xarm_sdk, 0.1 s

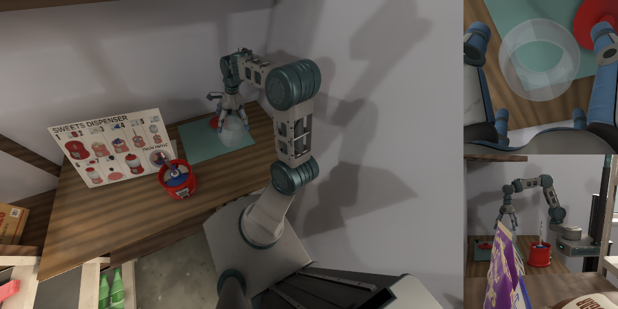R 541 -95 159, 0 0 -100, 47 -88 0, 160, tips 0 -93 157, 93 0 157, 0 94 158, -94 0 158. Base. Camera 5 135 706, 51 -22 -83, -39 -92 0
arm.set_servo_cartesian([541.3, -94.5, 159.4, 179.9, -0.2, 28.3])
arm.set_gripper_position(850)
arm.move_thumb(0.0, -93.4, 157.2)
arm.move_index(93.5, 0.0, 157.3)
arm.move_middle(0.0, 93.6, 157.5)
arm.move_ring(-93.8, 0.0, 157.6)
base.move(0.0, 0.0, 0.0)

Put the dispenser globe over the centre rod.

arm.set_servo_cartesian([539.6, -94.0, 130.9, 179.9, -0.2, 28.4])
arm.move_thumb(0.0, -93.6, 157.1)
arm.move_index(93.4, 0.0, 157.0)
arm.move_middle(0.0, 93.4, 157.4)
arm.move_ring(-93.2, 0.0, 157.3)
base.move(0.1, 0.0, 0.0)
